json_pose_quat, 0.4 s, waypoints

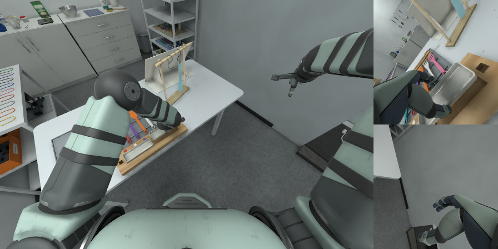R 562 -451 348, 2 -31 -95, 87 -46 16, 61, tips 12 3 105, 20 76 105, 6 76 105, -8 34 55. L 524 137 86, 0 1 -100, -77 -64 -1, 51, tips 12 -8 105, 20 -71 106, 6 -72 106, -8 -36 47. Base. Head 0 55. Camera 127 -2 696, 57 0 -82, 0 -100 0
{"right": {"position": [0.562, -0.451, 0.348], "rotation": [0.138, 0.852, 0.501, -0.071], "gripper": 0.061, "thumb": [0.012, 0.003, 0.105], "index": [0.020, 0.076, 0.105], "middle": [0.006, 0.076, 0.105], "ring": [-0.008, 0.034, 0.055]}, "left": {"position": [0.524, 0.137, 0.086], "rotation": [0.005, -0.904, 0.427, 0.004], "gripper": 0.051, "thumb": [0.012, -0.008, 0.105], "index": [0.020, -0.071, 0.106], "middle": [0.006, -0.072, 0.106], "ring": [-0.008, -0.036, 0.047]}, "base": [0.000, 0.000, 0.000], "head": [0.002, 0.960]}

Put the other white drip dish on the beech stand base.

{"right": {"position": [0.562, -0.450, 0.348], "rotation": [0.140, 0.851, 0.502, -0.071], "thumb": [0.012, 0.002, 0.105], "ring": [-0.008, 0.033, 0.055]}, "left": {"position": [0.524, 0.128, 0.086], "rotation": [0.000, -0.904, 0.428, 0.005], "gripper": 0.036, "thumb": [0.014, -0.027, 0.102], "index": [0.019, -0.061, 0.105], "middle": [0.006, -0.063, 0.104], "ring": [-0.008, -0.035, 0.047]}, "head": [0.016, 0.953]}
